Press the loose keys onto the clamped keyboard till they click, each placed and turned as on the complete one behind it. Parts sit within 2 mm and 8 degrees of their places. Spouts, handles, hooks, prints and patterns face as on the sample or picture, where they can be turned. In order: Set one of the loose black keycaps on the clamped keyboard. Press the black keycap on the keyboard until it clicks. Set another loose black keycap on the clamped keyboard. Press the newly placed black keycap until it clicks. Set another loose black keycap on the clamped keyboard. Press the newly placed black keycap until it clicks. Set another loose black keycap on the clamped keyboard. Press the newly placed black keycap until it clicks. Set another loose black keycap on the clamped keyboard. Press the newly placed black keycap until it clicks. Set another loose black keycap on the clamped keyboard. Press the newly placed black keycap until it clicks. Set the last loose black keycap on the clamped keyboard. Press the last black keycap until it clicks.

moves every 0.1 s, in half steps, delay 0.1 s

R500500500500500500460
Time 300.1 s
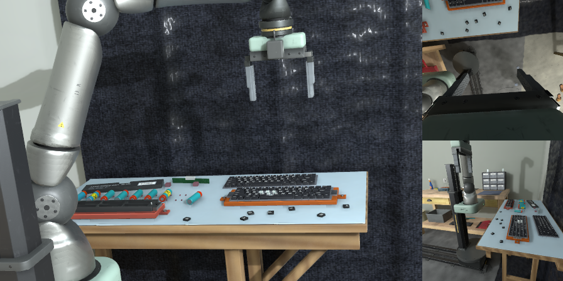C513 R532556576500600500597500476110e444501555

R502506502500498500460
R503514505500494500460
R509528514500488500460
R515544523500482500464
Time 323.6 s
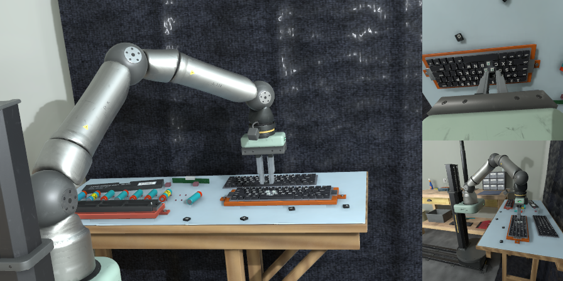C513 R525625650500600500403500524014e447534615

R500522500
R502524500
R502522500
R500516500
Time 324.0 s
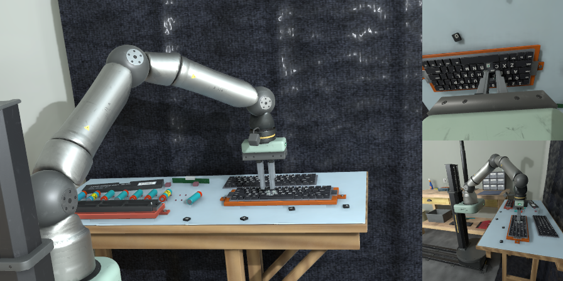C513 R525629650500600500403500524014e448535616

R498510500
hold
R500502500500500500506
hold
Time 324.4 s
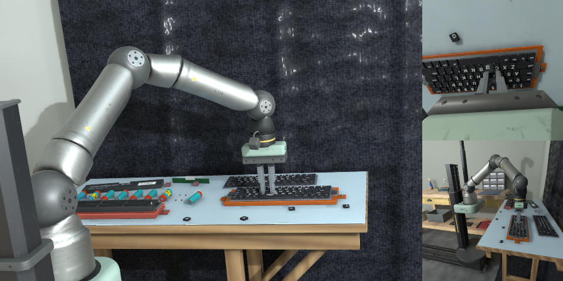C513 R525631650500600500403500524014e448536617

hold
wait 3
R500496500
R500494500
R500494500
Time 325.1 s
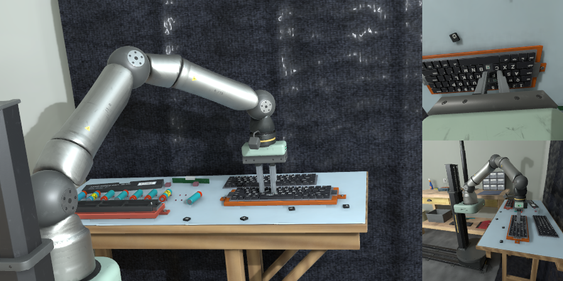C513 R525630650500600500403500524020e448536617

R500496500
R500498500500500500480
hold
hold
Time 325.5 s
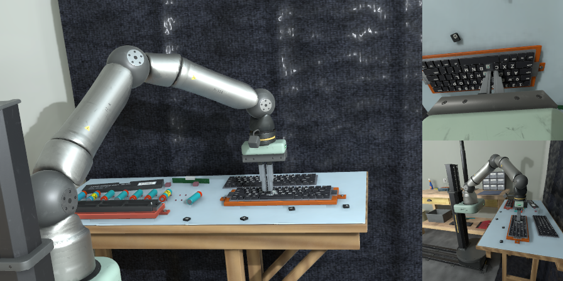C513 R525630650500600500403500524000e448536616

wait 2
R500504500
R500510500
R500516500
R500520500
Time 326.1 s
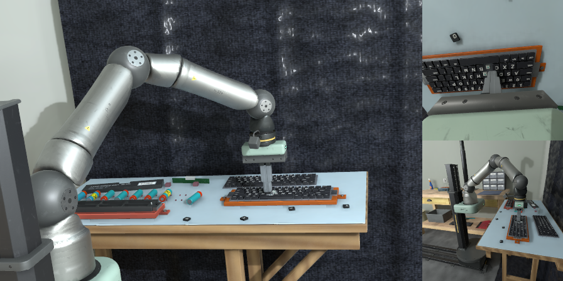C513 R525630650500600500403500524000e448536617

R500530500
R500538500
R500540500
hold
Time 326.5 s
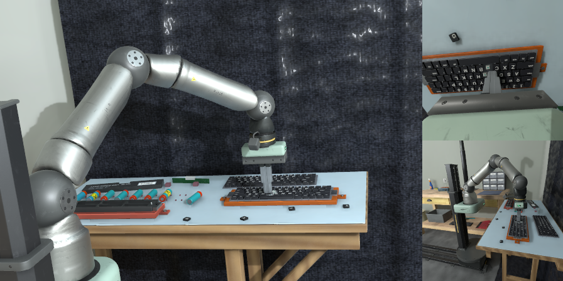C513 R525631650501600501403501524000e448536617

hold
R500520500
R500502500
R502494500
R504488497500494500500
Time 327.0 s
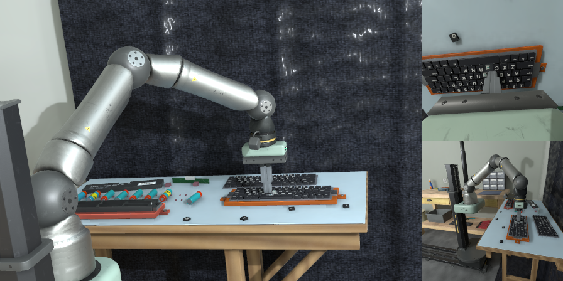C513 R525631650500600500403500524000e448536617

R504480491500482500500
R507478484500468500524
R511484475500448500500
R516494468500432500500
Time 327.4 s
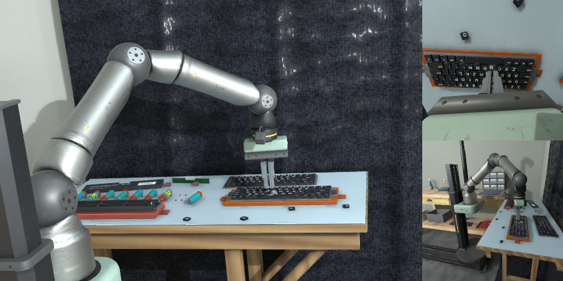C513 R526627648500600500400500505019e449534614

R521498463500420500500
R522500459500414500500
R522500457500410500500
R522500457500408500500
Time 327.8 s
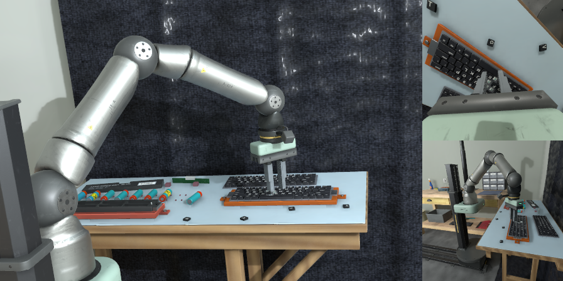C513 R530626639500600500415500447024e454530607

R522500457498408500500
R522500459500412500500
R519502463500422500500
R516506468500432500500
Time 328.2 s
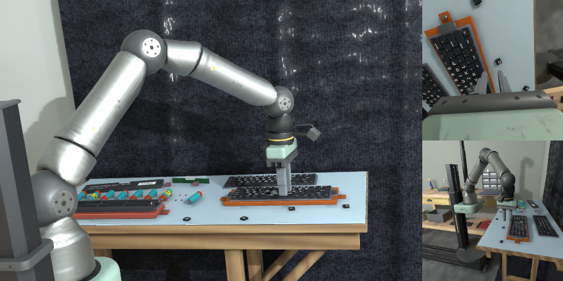C513 R535626630500600500467500406024e460527599

R510512478500450500500
R507518484500468500500
R504524491500484500500
R502526498500494500500
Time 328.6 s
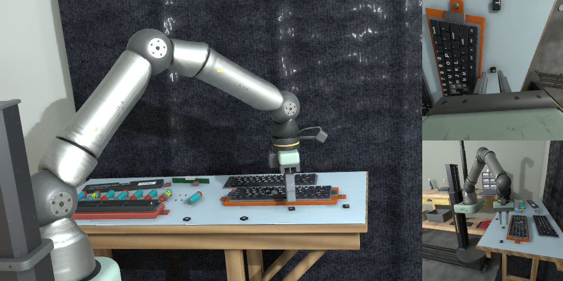C513 R537629625500600500500500400024e464526594

R500524500
R500520500
R500514500
R500508500
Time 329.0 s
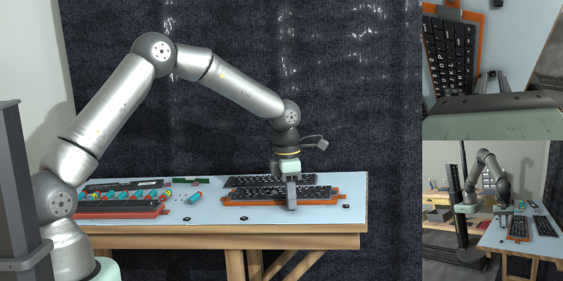C513 R537634625500600500502500400024e466528595

R500504500
hold
hold
hold
R500500500500500500488
